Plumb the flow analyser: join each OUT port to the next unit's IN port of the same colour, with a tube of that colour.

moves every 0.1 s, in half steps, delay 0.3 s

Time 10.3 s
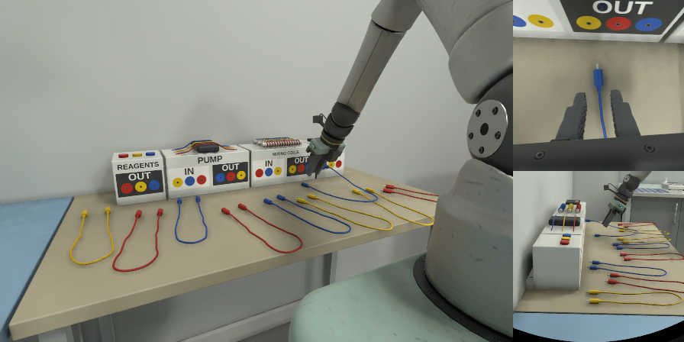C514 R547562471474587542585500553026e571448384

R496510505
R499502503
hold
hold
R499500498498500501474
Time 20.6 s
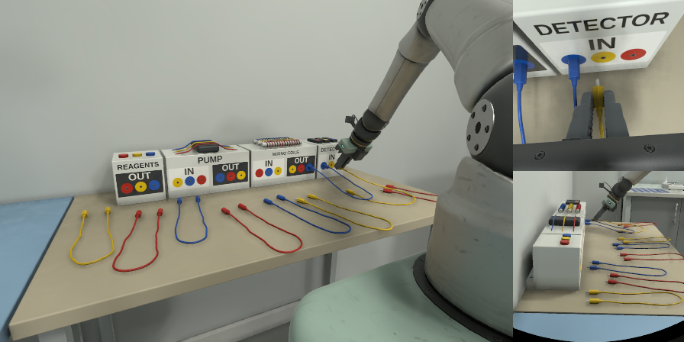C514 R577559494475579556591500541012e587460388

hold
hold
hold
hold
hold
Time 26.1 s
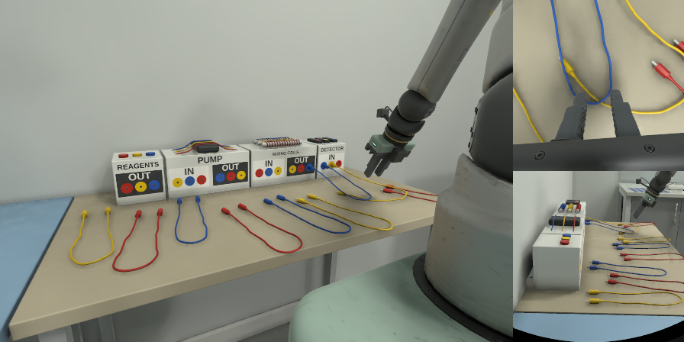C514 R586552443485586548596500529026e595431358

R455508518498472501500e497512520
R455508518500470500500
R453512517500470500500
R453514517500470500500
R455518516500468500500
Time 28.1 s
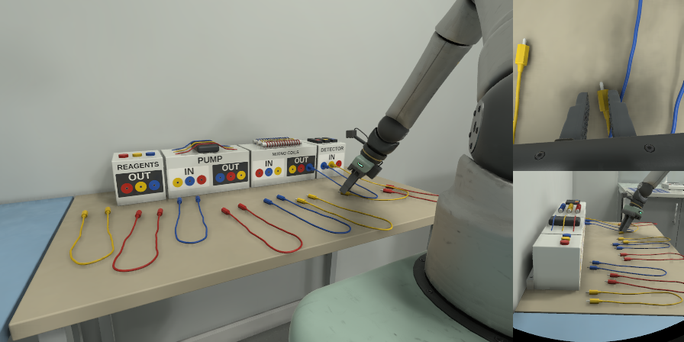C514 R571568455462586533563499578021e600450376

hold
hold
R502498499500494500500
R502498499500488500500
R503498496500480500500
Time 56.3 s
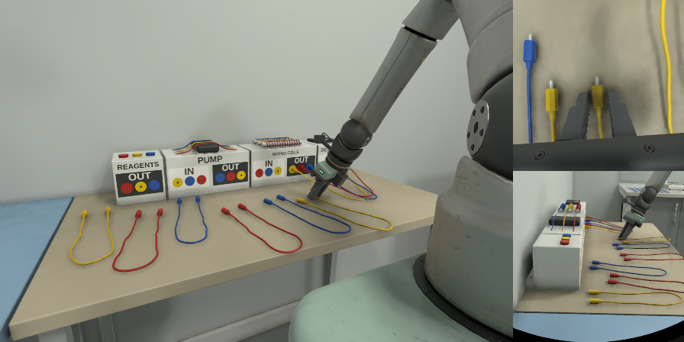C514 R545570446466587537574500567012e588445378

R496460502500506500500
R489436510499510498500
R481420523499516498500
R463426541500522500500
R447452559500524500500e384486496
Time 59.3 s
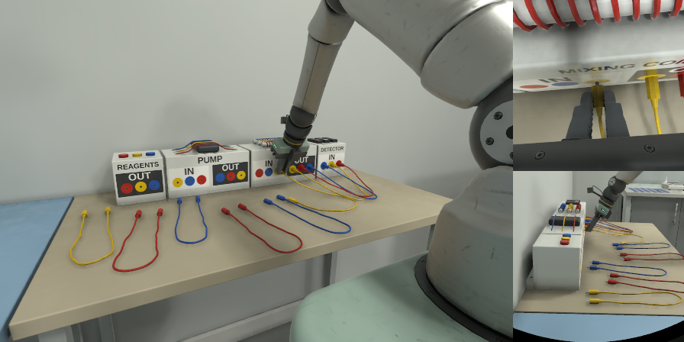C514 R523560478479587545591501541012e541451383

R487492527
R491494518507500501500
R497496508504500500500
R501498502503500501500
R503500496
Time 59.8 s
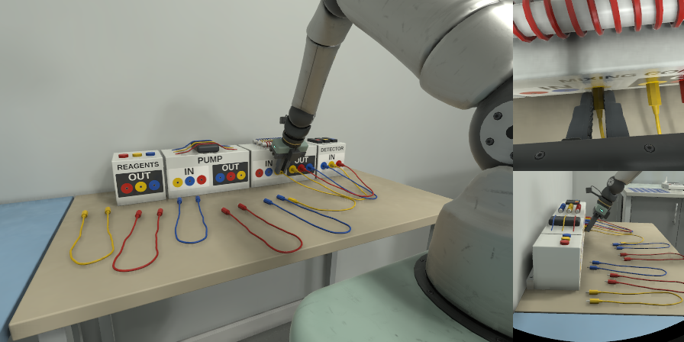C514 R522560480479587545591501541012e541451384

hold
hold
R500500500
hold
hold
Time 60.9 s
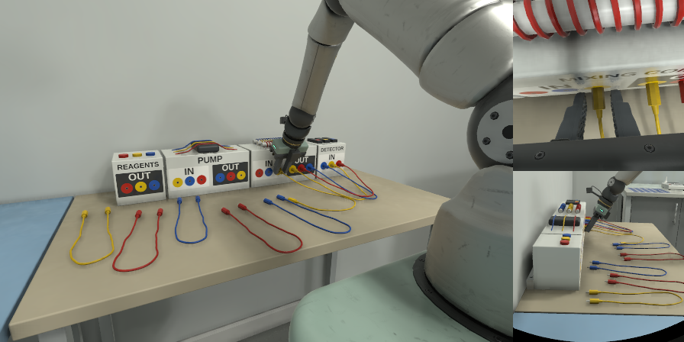C514 R522560480479586546591500541026e542451384

R518460457497496499500
R526462437497490499500
R533472425500486500500
R534486417500486500500
R533496416498486501500
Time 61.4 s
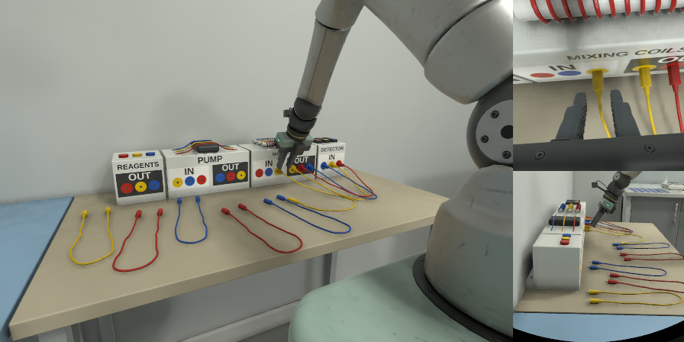C514 R526553473478587545590500543026e544444379

R533500416498484501500
R536502417499484498500
R535502415499486498500
R532504414498486501500
R536506417498486501500
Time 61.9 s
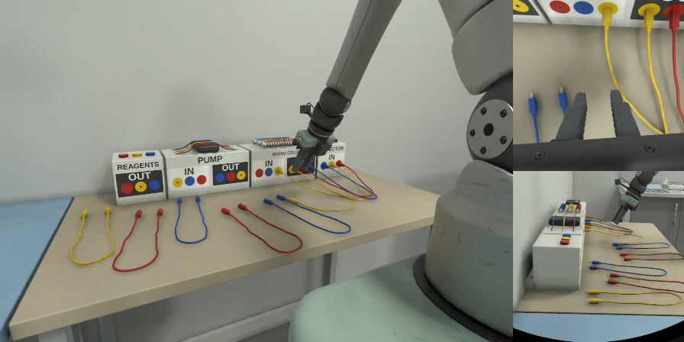C514 R536550447472587541582500557026e567430367

R528506432498488501500
R518506452500490500500
R510506475
R504502491
R500500500498500501500
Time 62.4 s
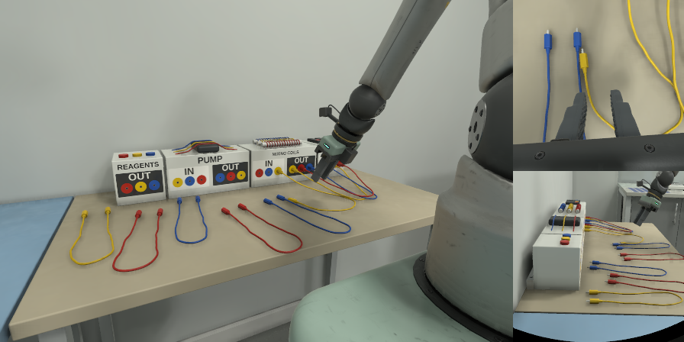C514 R544551428467587538576500565026e583427358

hold
hold
R479506515500500500494
R456512532500498500500
R444522540
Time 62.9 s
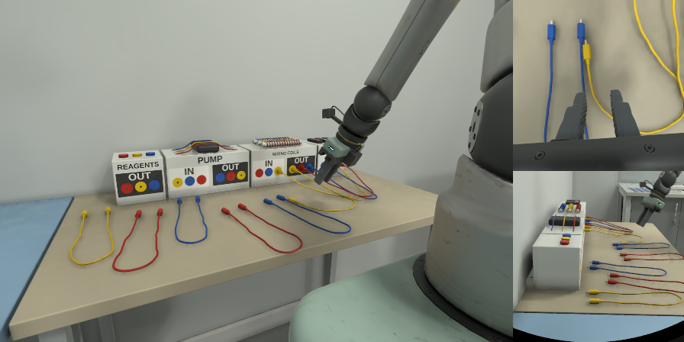C514 R545551426467587537575500566026e586427357

R445528542502498499500
R451542536
R461554529500498500500
R479552515
R494540505
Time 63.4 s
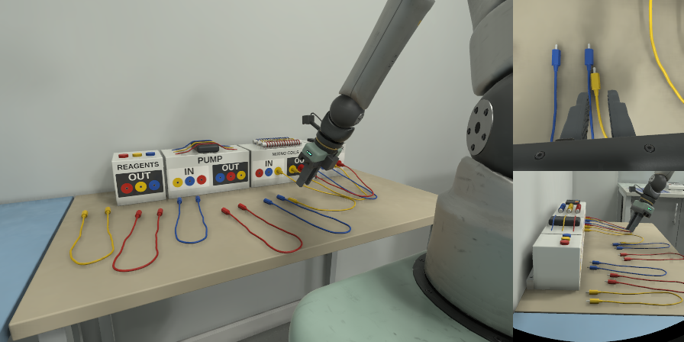C514 R531559436466587537574500568020e578434370

R500526500
R501516502
R507506505
R510502506
R511500508
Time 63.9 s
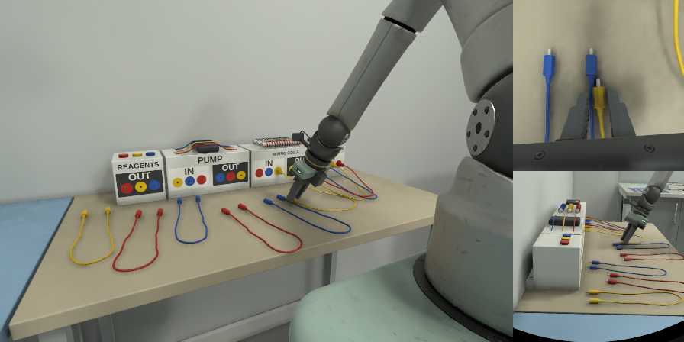C514 R528569438466587536573500568020e580443378

R511500508
R507504505
R504508500
hold
hold
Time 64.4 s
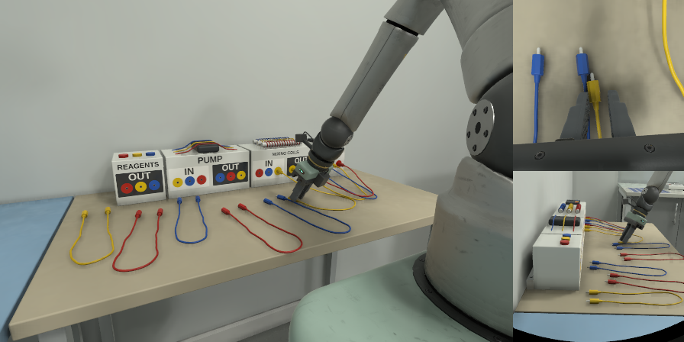C514 R531569440466587536573500568020e581443378

hold
R495500503502498499500
R490500507
R487502509
R488502508
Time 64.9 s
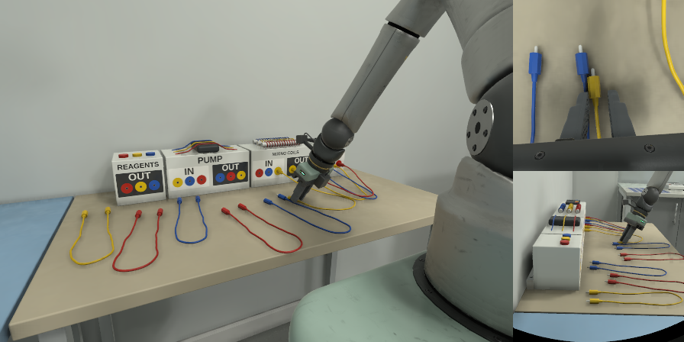C514 R531570440466587536573500568020e582444379

hold
hold
R498502501
hold
hold
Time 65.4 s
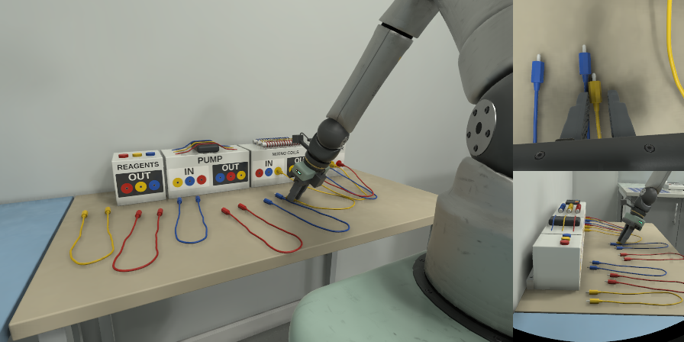C514 R529570442466587537573500569020e579444379

hold
R498498501500498500500
R496494502
R494496505501498502500
R491498509
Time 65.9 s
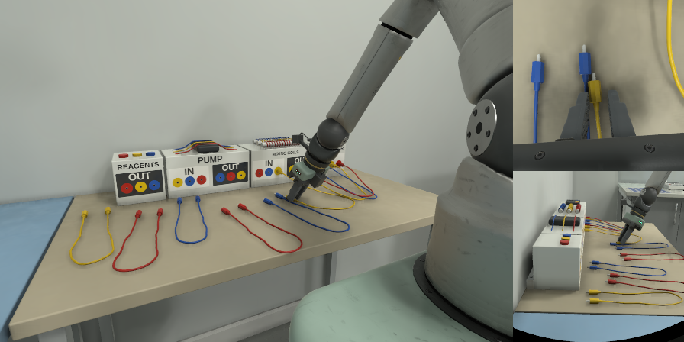C514 R528570442466587536572500569020e579444379

R495504507
R496506502
R500504500
hold
hold
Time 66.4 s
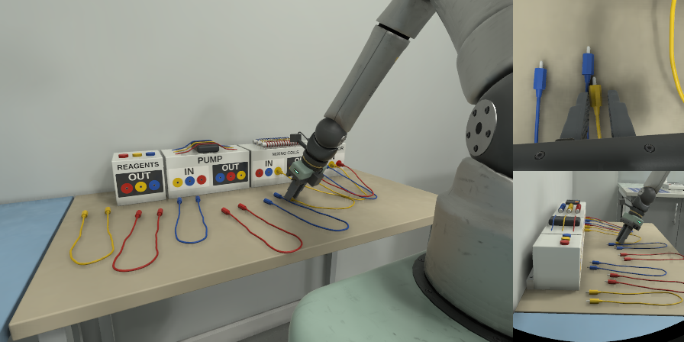C514 R527570443465586536572500570020e579445380

R500502500
R500502500499500498480
hold
R500502500500500500500
hold
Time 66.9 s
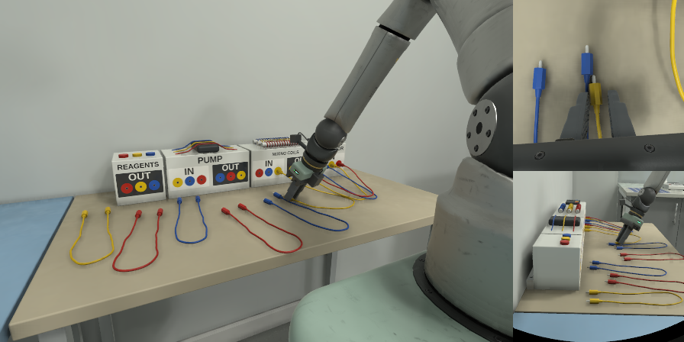C514 R527570443465586536572500570018e578445380

hold
R501486502
R501466502
R498442501500504500500e456450462
R498428501500510500500
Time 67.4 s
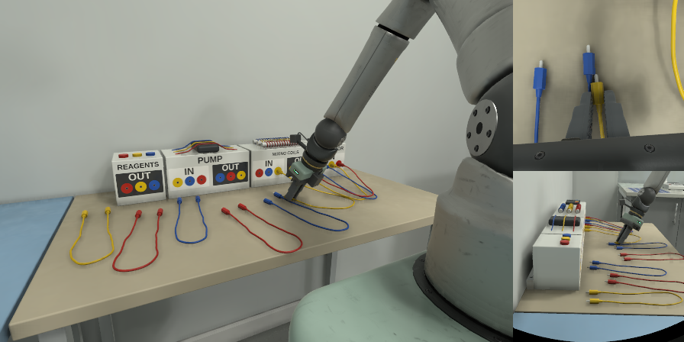C514 R527569443465586536572500570012e578444379

R480434506500514500500
R454454512499516498500
R433474518499518498500
R425486520500518500500
R426498522500518500500
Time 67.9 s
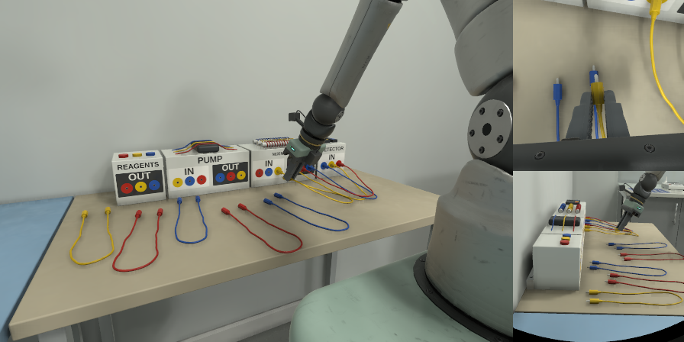C514 R522553444469587539578500563012e560431369

R424506523500518500500
R426514522502518499500
R431526519502518499500
R447534516500514500500
R471534510500508500500
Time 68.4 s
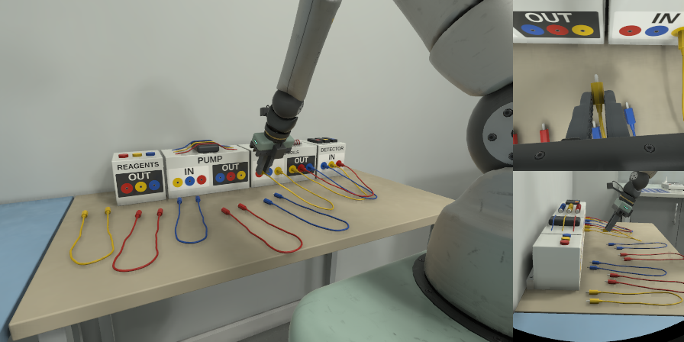C514 R503552450475587543587500549012e538433366

R491522505500504500500
R496508502
hold
hold
R500498522500502500500
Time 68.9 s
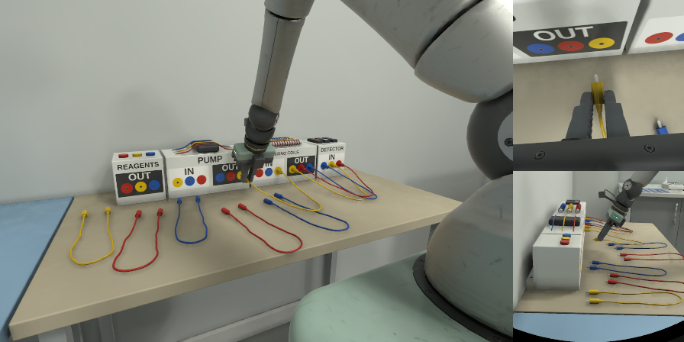C514 R494559453480587545591500541012e522442367

R498498544500504500500
R495500539
R493498526500502500500
R492498520
R491500518503500501500
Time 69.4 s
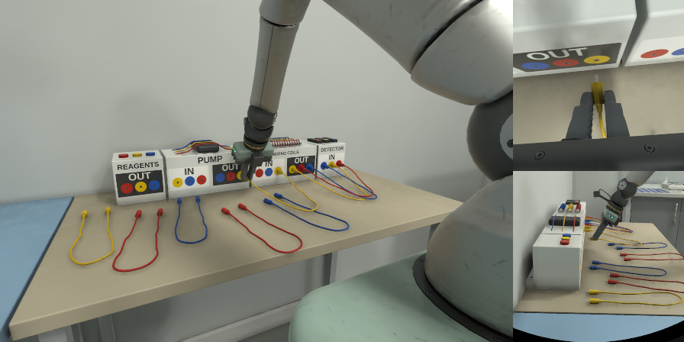C514 R493559460481587545592500539012e519446369

R493498517
R493498522503500501500
R490496525505500502500
R488496529
R487496531
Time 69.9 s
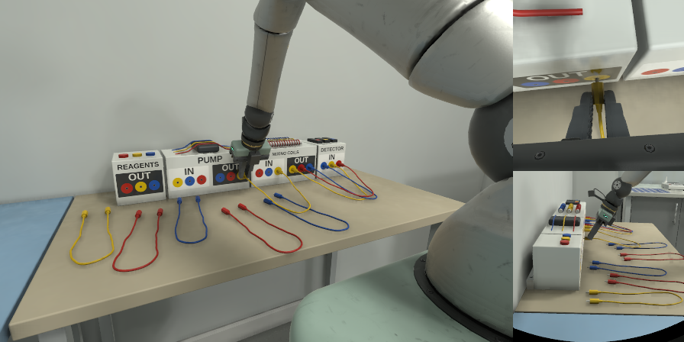C514 R492559463481587545592500539012e516449370

R486496534509500504500
hold
R489492528
R491494518508502503500
R497496508505502502500
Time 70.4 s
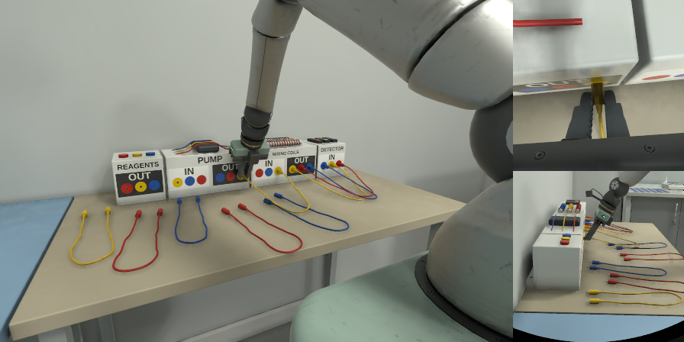C514 R491559464480587544592501540012e516450371

R499498503504500500500
R501498497502500499500
R501498497
hold
hold
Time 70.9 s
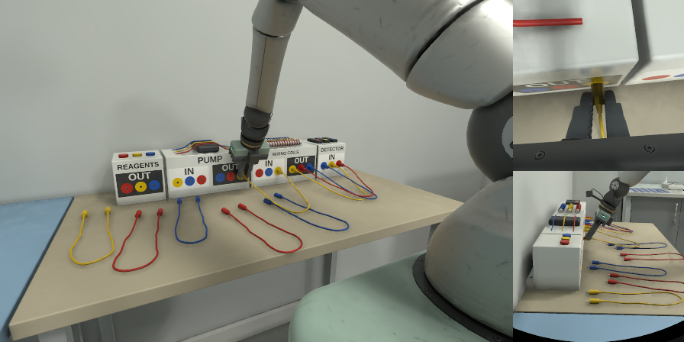C514 R491559465481587545592500539012e516449370

R500500500
hold
hold
hold
R500500500500500500514
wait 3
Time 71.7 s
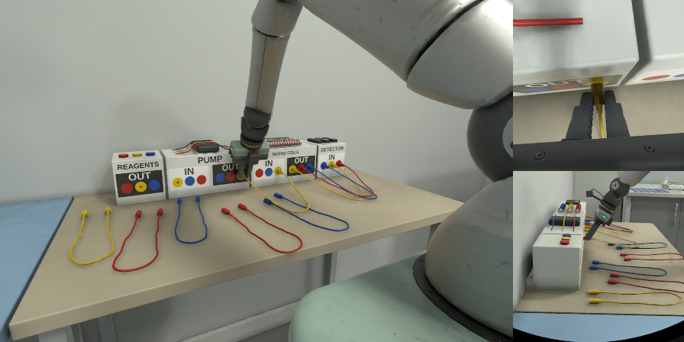C514 R491559465481587545592500539021e516449370

R502492495
R507470483
R522456469500496500500
R548460453500488500500
R572474448501482502500
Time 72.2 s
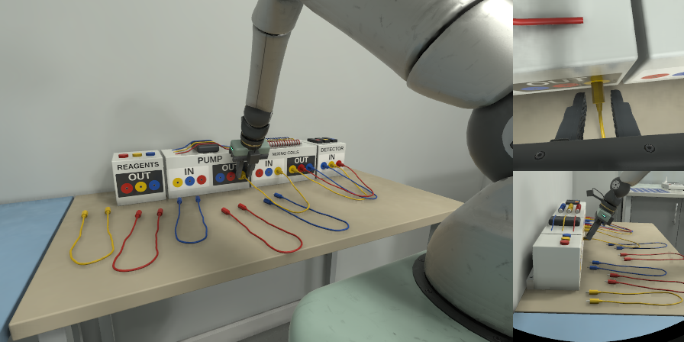C514 R492558464481587545592500539026e516449370

R585490447499480503500
R588502448498480501500
R585510447500480500500e616476504
R577514452500482500500e610488504
R558520464500486500500e592500509
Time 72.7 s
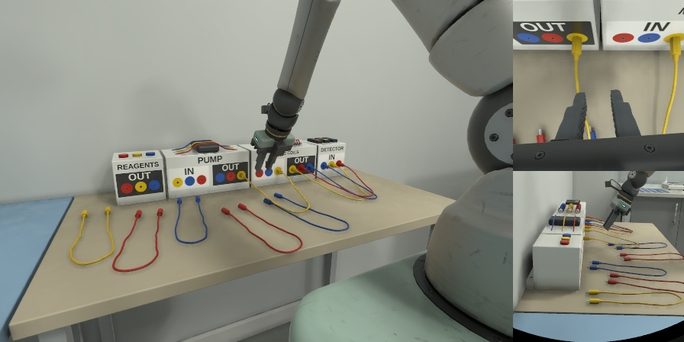C514 R511551449473587542585500553026e544432367

R538518478500490500500e565506509
R517510489
hold
hold
hold
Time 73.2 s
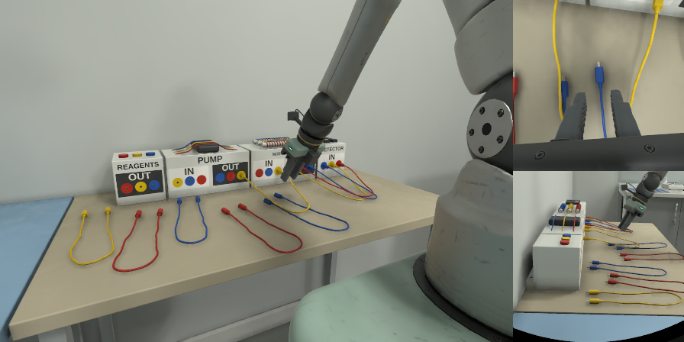C514 R525554440469586539578500562026e566431368

hold
R490524512
R481548525
R478562531
R475560531
R482546523
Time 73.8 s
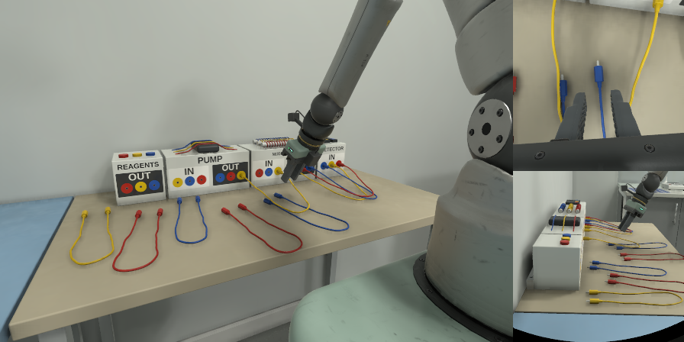C514 R524558442469587539578500562026e566436373

R490526512
R497508504
hold
R500500500
hold
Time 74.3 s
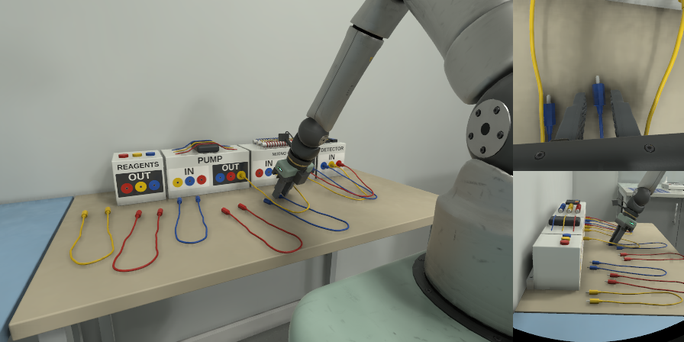C514 R519570448469587539578500562026e567445382

R500500500500500500474
hold
hold
hold
R500496500
R499472503500504500500
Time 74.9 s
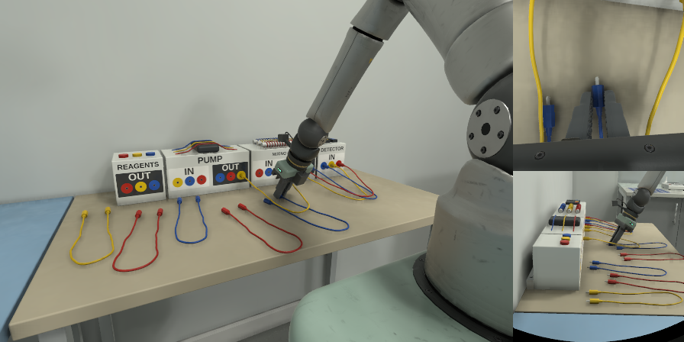C514 R519570448469587539578500562012e567445382

R500446504500508500500
R498424514500516500500
R496418531500522500500
R492450558500524500500
R491498574499524498500
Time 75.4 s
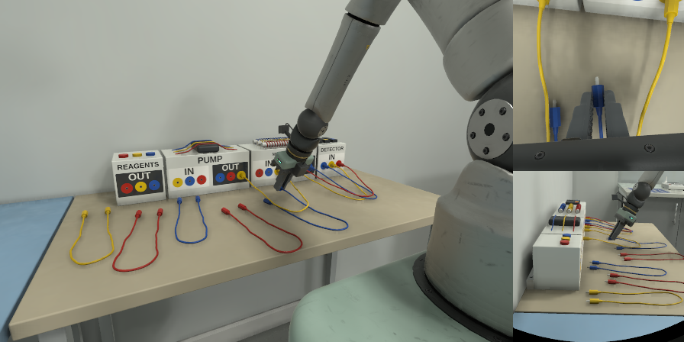C514 R519562449470586541581500559012e562440378

R494532559499518498500
R496538527502510499500
R503526510
hold
R500500500
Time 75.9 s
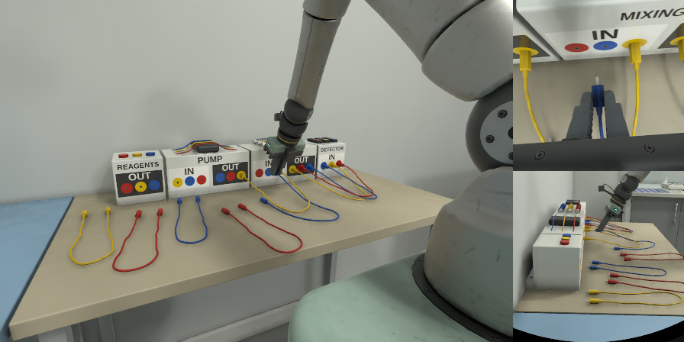C514 R517557463479587545591500542012e538440374

hold
hold
hold
R498500523
R497498547498502501500
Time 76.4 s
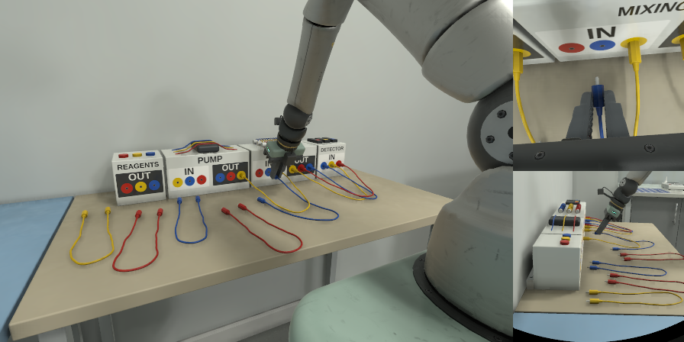C514 R517559464479587546591500541012e538442376

R492500542
R491500527
R492498520e484514504
R493500517503500501500e488512504
R493498517e496508505
